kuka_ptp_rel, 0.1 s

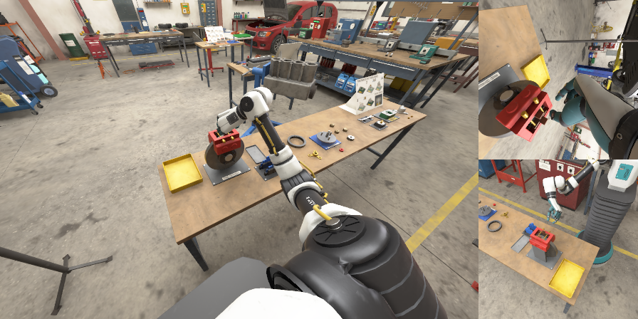R joints 35 36 103 61 -91 -85, 573 -346 343, 67 -19 -72, 7 98 -19, 12, tips 15 27 125, 16 65 125, 6 44 75, -10 40 66, -22 39 60. Torso joints 403. Base. Head -35 44. Camera 63 -53 748, 57 -41 -71, -58 -81 0

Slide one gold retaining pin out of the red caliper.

PTP_REL {A1 1.58, A2 -0.52, A3 -3.20, A4 1.25, A5 -0.92, A6 1.54}
GRIP(12.3)
